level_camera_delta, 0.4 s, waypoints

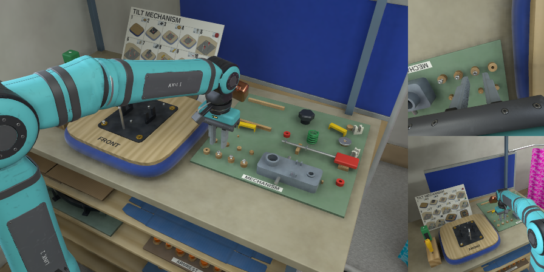R 33 670 807, -1 100 0, -87 0 50, 26. Base. Camera 739, -1 63 78, 100 1 0

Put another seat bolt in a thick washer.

R502530499500500499500 B500500500
